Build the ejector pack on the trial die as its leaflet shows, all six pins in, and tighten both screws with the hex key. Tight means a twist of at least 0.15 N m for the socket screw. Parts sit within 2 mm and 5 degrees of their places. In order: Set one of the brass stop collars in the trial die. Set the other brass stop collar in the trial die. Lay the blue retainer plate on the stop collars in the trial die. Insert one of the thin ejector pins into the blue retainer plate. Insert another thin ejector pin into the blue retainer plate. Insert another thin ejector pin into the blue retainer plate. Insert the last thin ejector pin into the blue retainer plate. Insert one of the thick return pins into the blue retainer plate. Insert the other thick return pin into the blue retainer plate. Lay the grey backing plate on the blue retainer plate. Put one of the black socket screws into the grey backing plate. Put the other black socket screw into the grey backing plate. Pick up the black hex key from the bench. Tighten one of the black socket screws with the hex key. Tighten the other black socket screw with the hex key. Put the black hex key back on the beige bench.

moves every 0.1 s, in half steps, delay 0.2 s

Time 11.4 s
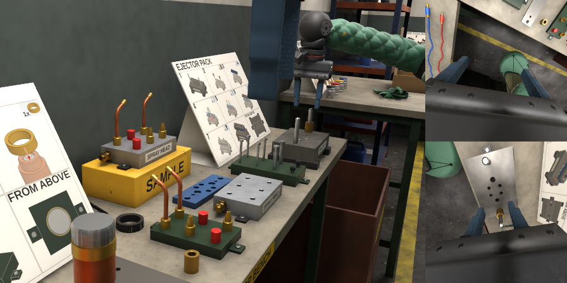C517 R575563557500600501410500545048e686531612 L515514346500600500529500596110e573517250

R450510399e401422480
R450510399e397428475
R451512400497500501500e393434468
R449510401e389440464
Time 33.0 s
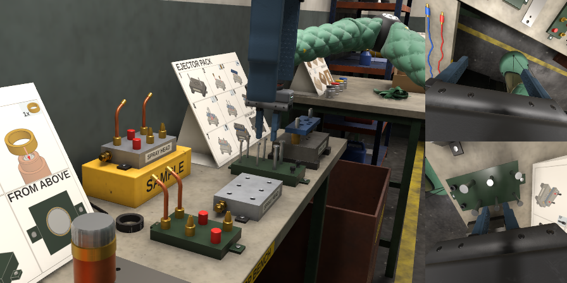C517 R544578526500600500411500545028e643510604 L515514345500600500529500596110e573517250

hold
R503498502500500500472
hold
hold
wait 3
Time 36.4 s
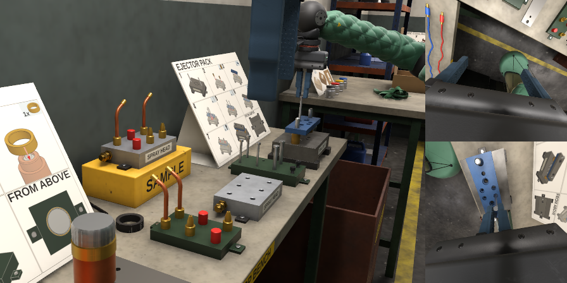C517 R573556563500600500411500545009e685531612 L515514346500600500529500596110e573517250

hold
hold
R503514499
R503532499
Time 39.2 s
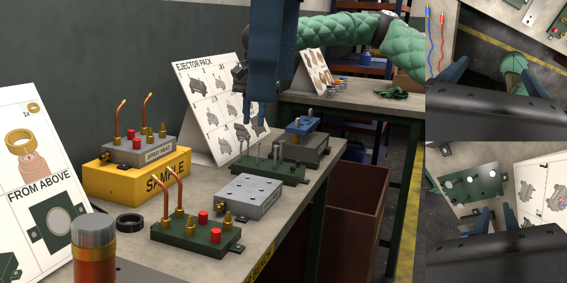C517 R535571532501600501411500545028e641508602 L515515345500600500529500596110e573517250

R503522502
hold
R503498499
hold
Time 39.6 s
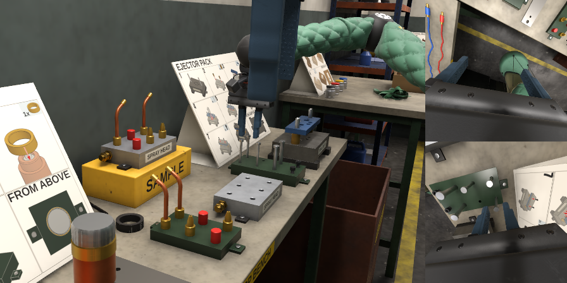C517 R533578531500600500411500545028e637510602 L515514346500600500529500596110e573517250

hold
hold
R502498504
hold
R503498502
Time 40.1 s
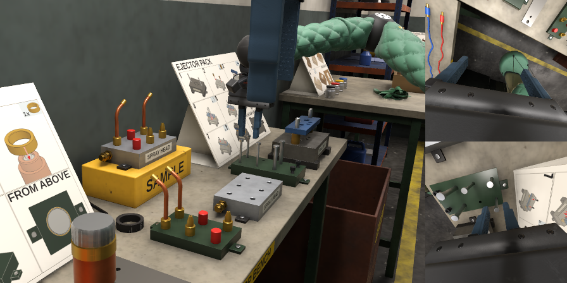C517 R533578531500600500411500545028e637510602 L515515345500600500529500596110e573517250

hold
R503498502
hold
R503498502500500500472
hold
R502498501
hold
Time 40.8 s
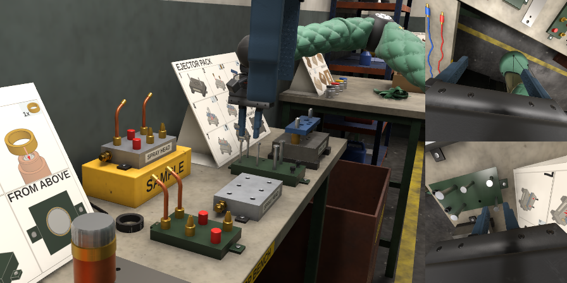C517 R533578531500600500411500545028e638510602 L515514345500600500529500596110e573517250

hold
hold
R502486501e494488494
R503466499
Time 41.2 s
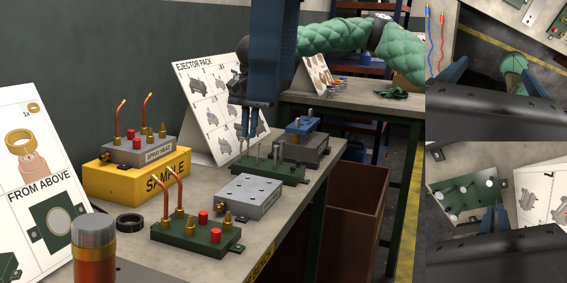C517 R533578531500600500411500545009e637510602 L515514345500600500529500596110e573517250

R506440501
R509424505
R523418513e520482498
R543418525e542486503
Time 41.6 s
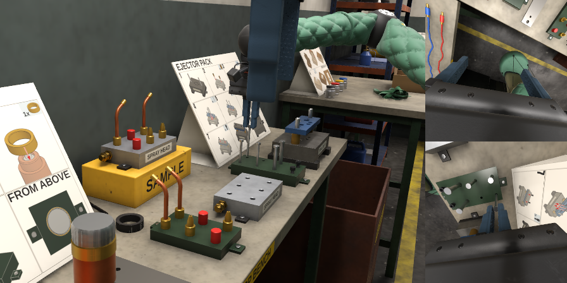C517 R534570531500600500411500545009e639507601 L515514345500600500529500596110e573517250

R567432536e563506515
R582452545e577524523
R589470549e583536525
R592476553e585540521
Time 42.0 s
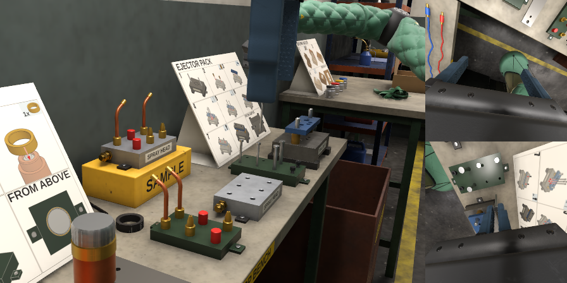C517 R544554537500600500411499545009e649506603 L515514345500600500529500596110e573517250

R594478554
R593478551
R589480549
R588480548
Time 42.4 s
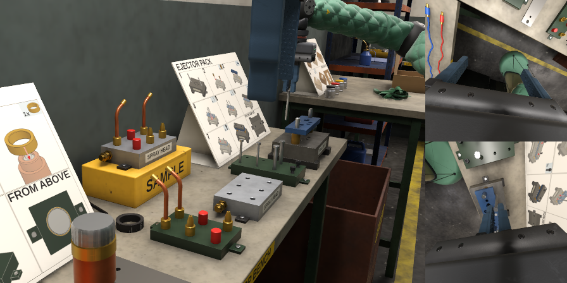C517 R562549548499600500411499545009e669515608 L515514346500600500529500596110e573517250

R570494538
R546518524
R524532511
R510530503
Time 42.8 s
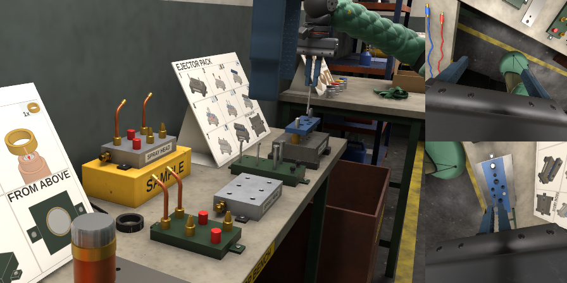C517 R578547558499600500411499545009e685528611 L515514346500600500529500596110e573517250

R503526499
R501524498
R503518499e500500500
Re500496500
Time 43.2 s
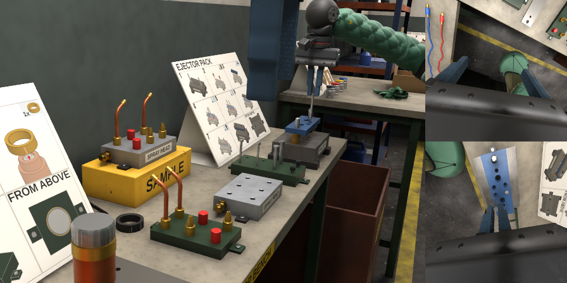C517 R580554559500600500411500545009e688534612 L515514346500600500529500596110e573517250

hold
hold
hold
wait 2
R500496496
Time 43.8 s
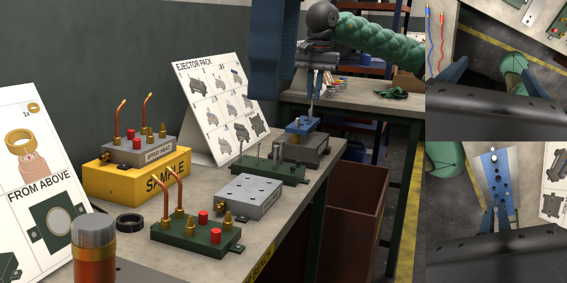C517 R580556559500600500411500545009e689534612 L515514346500600500529500596110e573517250

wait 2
R503498499
hold
R503500499
R503514499
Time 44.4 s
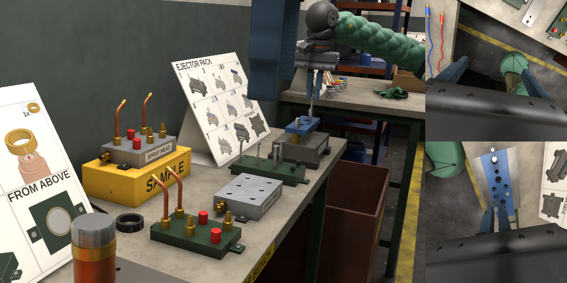C517 R580556558500600500411500545009e689534612 L515514346500600500529500596110e573517250

R503532499
R503544499
R501548498
R500546500
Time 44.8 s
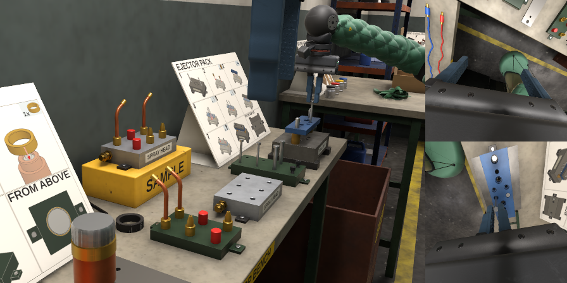C517 R580560558500600500411500545009e689536612 L515514346500600500529500596110e573517250

R503542499
R503532499
R503520499500500500514
R501506498
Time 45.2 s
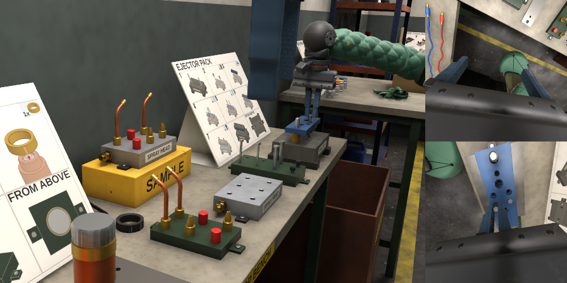C517 R580570558500600500411500545009e691539612 L515514346500600500529500596110e573517250

hold
hold
R501494498
R499472497e493480500
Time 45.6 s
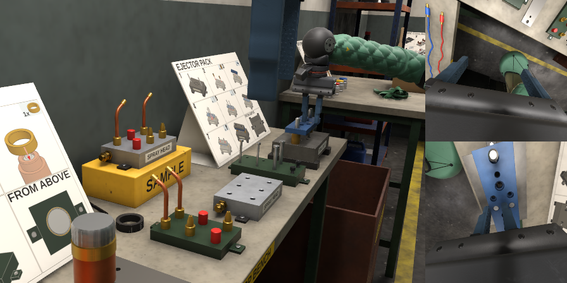C517 R580573558500600500411500545023e691540613 L515514346500600500529500596110e573517250

R493452492e479468500
R475446472e459444499
R455460451500500500504
R436476435
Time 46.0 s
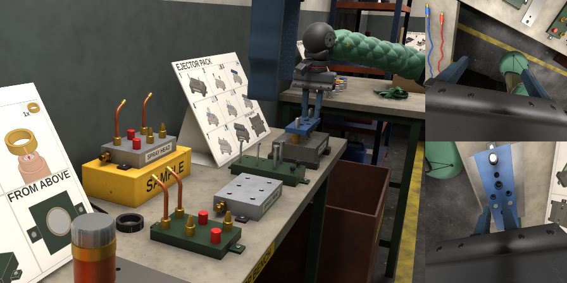C517 R579568558500600500411500545023e690538612 L515514346500600500529500596110e573517250

R427490426e397418487
R424496419e394416480
R423498418e388424474
R421498417e384432470
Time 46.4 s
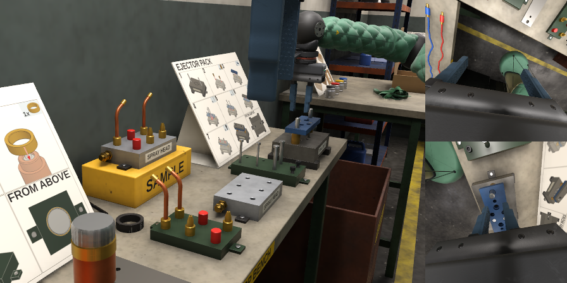C517 R566563545501600500411500545027e673522610 L515514346500600500529500596110e573517250

R423498421e387440464
R426504425e389450461
R433516429e395464462
R448542447e413486471
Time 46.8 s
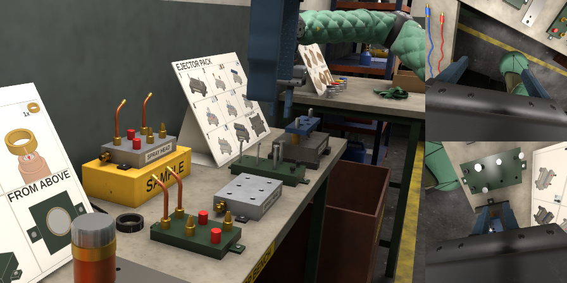C517 R550563527501600501411500546027e650506603 L515514346500600500529500596110e573517250

R470562469e439508486
R488562489e463518497
R499546497
R503522502
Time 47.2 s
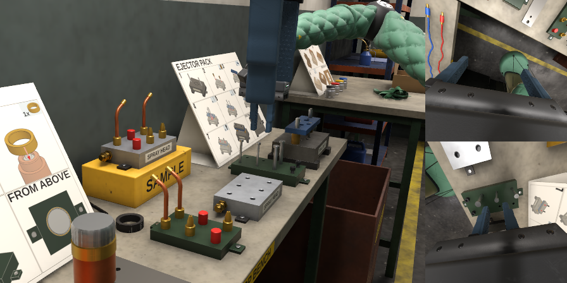C517 R538571515501600501411500546027e633502597 L515515345500600500529500596110e573517250

hold
R503498499
hold
hold
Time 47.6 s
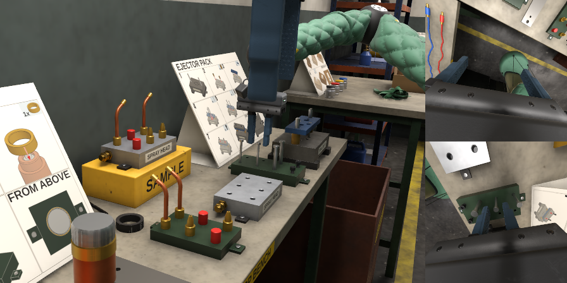C517 R538578515500600500411500545027e631504598 L515514346500600500529500596110e573517250

hold
R504498505
R504498505
hold
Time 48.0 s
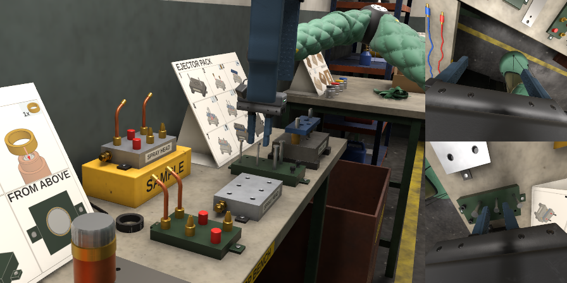C517 R537578515500600500411500545027e631504598 L515515345500600500529500596110e573517250

hold
R502498501500500500472
hold
hold
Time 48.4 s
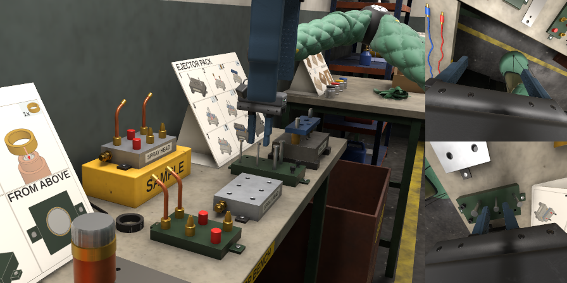C517 R538578515500600500411500545027e631504598 L515514345500600500529500596110e573517250

hold
R503494502
R503476502
R503454502
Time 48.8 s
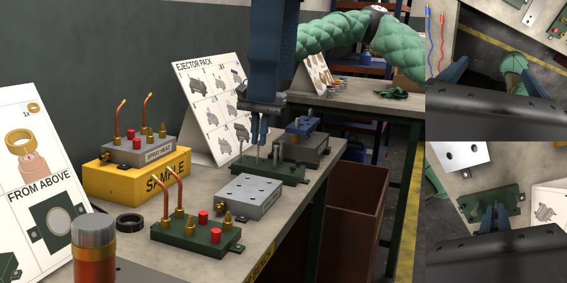C517 R538578515500600500411500545009e631504598 L515514345500600500529500596110e573517250

R505432503e507478492
R510422510e516476493
R524422530e536488505
R543432550e557504517
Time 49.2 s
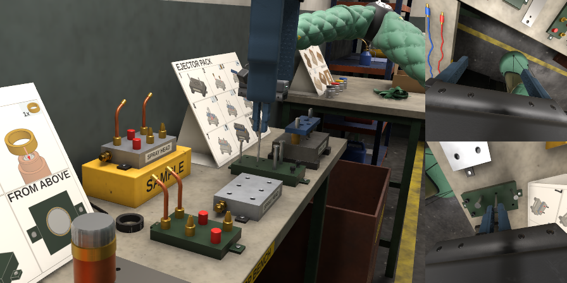C517 R538567516500600500411500545009e633502597 L515515345500600500529500596110e573517250

R556448567e573518526
R563464578e578532529
R564472581e578542529
R564474581e579546527
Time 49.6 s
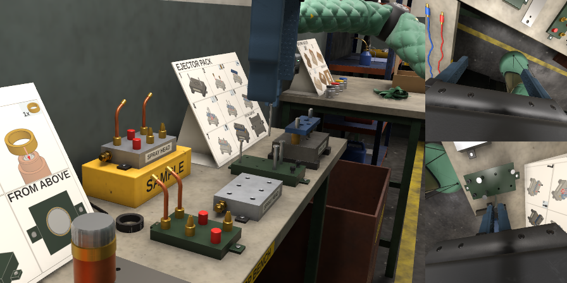C517 R547554527500600500411500545009e647502601 L515514346500600500529500596110e573517250

R566472582e579546523
R565474579e574548520
R562478573e565548515
R554484566e556544511
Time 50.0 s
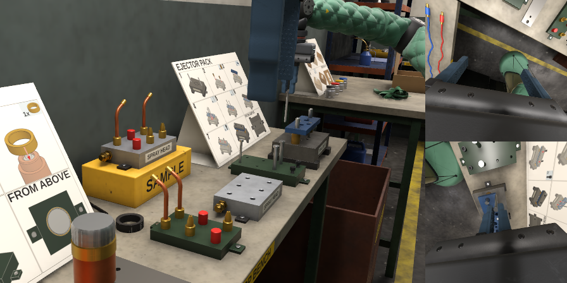C517 R560549544500600500411500545009e666512607 L515514346500600500529500596110e573517250

R539504548
R523524527
R510532510
R503528502
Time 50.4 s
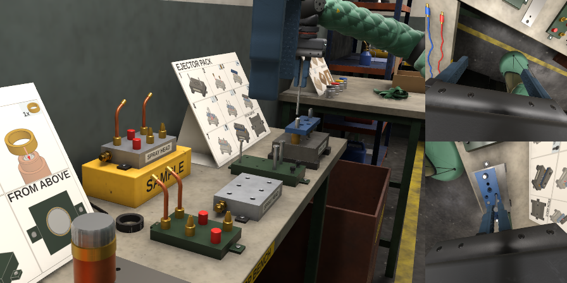C517 R570548557500600500411500545009e679522610 L515514346500600500529500596110e573517250

R503524499
R503522499
R503512499
hold
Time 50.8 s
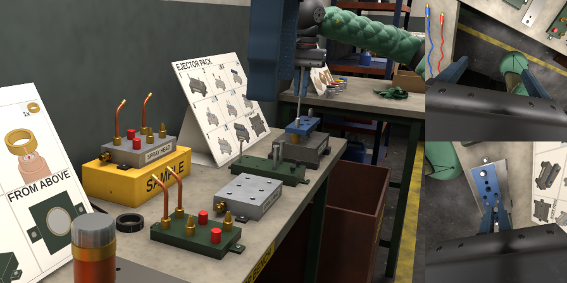C517 R570555558500600500411500545009e681527611 L515514346500600500529500596110e573517250

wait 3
R501498498
R500498496
hold
hold
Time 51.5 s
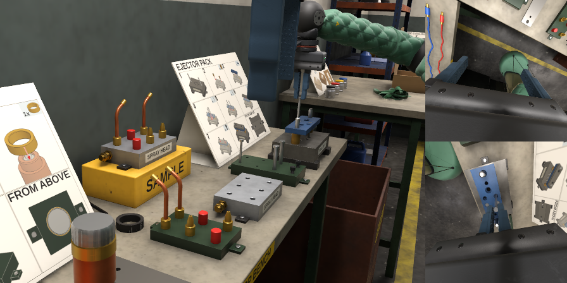C517 R570556557500600500411500545009e681527611 L515514346500600500529500596110e573517250

hold
R503514499
R503532499
R502544501
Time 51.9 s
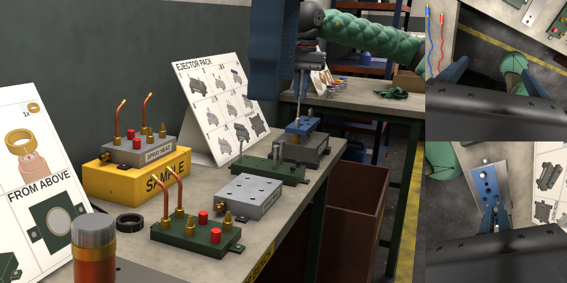C517 R570556557500600500411500545009e681527611 L515514346500600500529500596110e573517250

R502548501e499510502
R503548499e499508502
R503542499e499508502
R501530498
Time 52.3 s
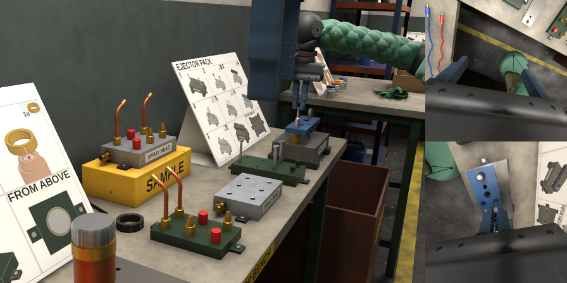C517 R570565557500600500411500545009e682530612 L515514346500600500529500596110e573517250

R501518498500500500514
R503506499
R503500499
hold
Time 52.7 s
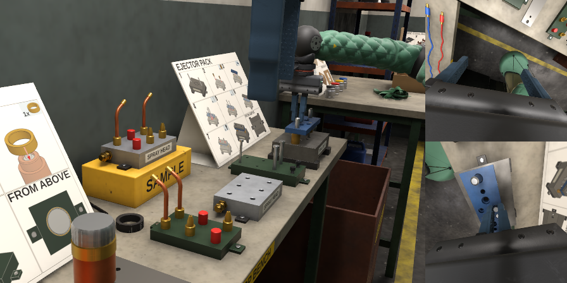C517 R570573557500600500411500545009e682532612 L515514346500600500529500596110e573517250

R501494498
R499474497
R494454494
R475448479
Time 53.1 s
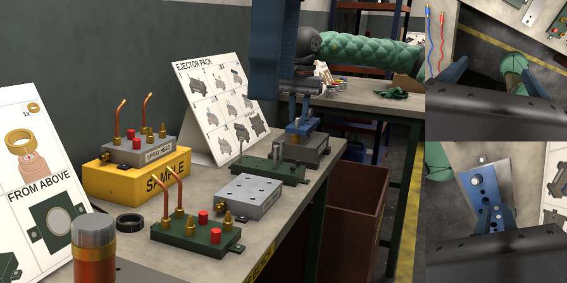C517 R570573557500600500411500545023e682532612 L515514346500600500529500596110e573517250

R456458461500500500504e436438491
R436474442e412424484
R425490434e401428480
R420498431e391438476
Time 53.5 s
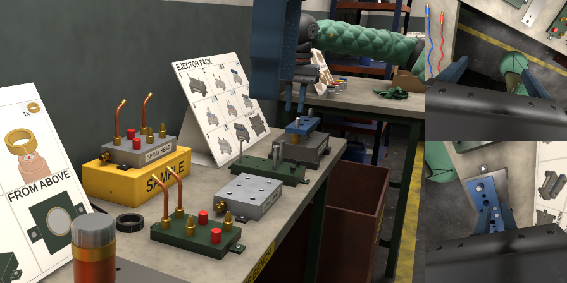C517 R565564553500600500411500545023e675524611 L515514346500600500529500596110e573517250

R420498431e391442472
R420498431e390446466
R422498432e393450461
R422506432
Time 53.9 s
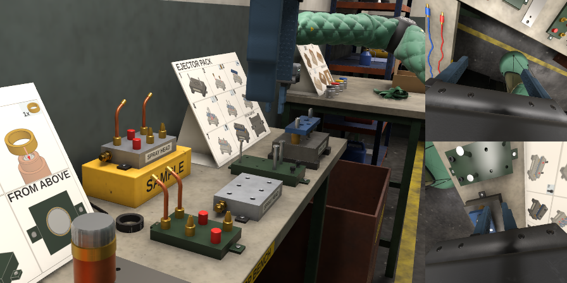C517 R548563538501600500411501545026e654510606 L515514346500600500529500596110e573517250

R428518437
R451544458
R472562477e447512488
R491560492e468516495
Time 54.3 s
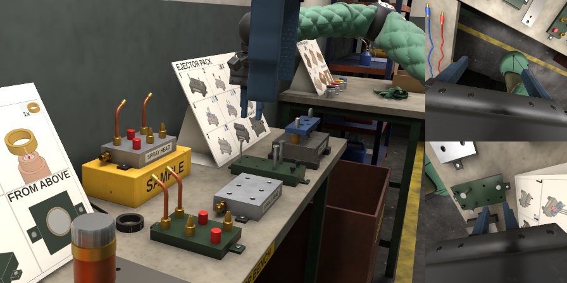C517 R531565523501600500411501545027e633502597 L515515345500600500529500596110e573517250

R500544500e479516500
R502522501
hold
R503498499
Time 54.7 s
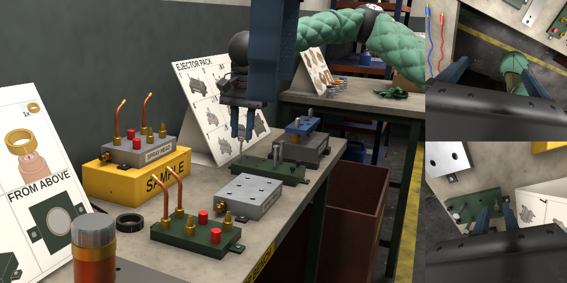C517 R527577520501600500411501545027e627504596 L515514346500600500529500596110e573517250

hold
R503498502
hold
R504498505
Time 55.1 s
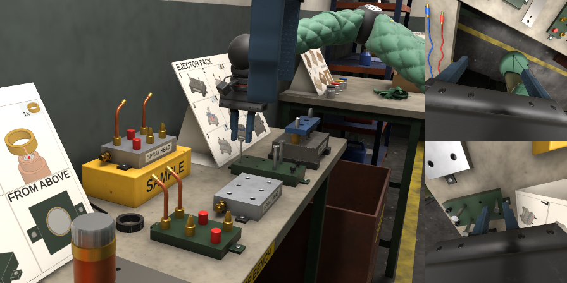C517 R527578520500600500411500545027e626504596 L515515345500600500529500596110e573517250

R504498505
hold
hold
R503498502500500500472
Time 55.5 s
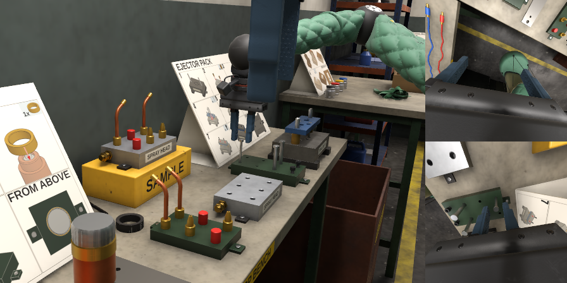C517 R527578520500600500411500545027e627505596 L515514345500600500529500596110e573517250

hold
hold
hold
hold
hold
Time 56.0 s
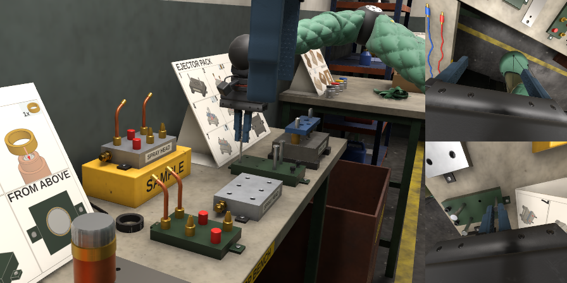C517 R528578520500600500411500545009e627505597 L515514345500600500529500596110e573517250

R502496501
R503478499
R503454499
R503430502e503476490
R505414503e507468488
R514402508e516472493
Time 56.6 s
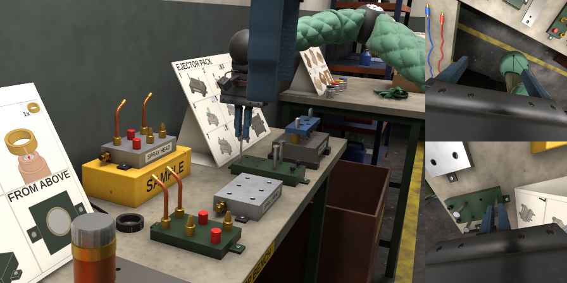C517 R528573520500600500411500545009e628504596 L515515345500600500529500596110e573517250

R528402516e526478499
R546410531e546488508
R564426541e562500517
R578448549500500500500e573516526
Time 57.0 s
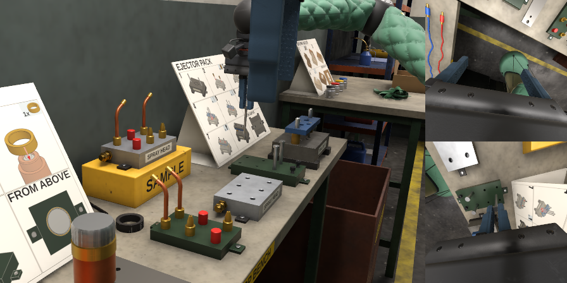C517 R530554522500600500411500545009e634497595 L515515345500600500529500596110e573517250

R587466557e581530531
R592486560e585544533
R594496561e588554532
R593498559e585558528
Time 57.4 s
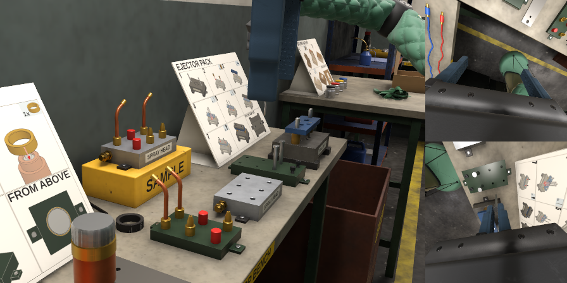C517 R545543532500600500411500545009e651500601 L515514346500600500529500596110e573517250

R593500559e585560524
R592504558
R583512552
R561530538
